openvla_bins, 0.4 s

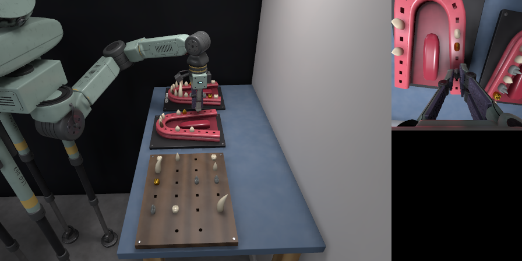R 9 -99 1013, 1 80 60, -17 -59 79, 12. Camera 584, -1 -80 -59

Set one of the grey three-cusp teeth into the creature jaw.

128 131 130 128 128 128 0
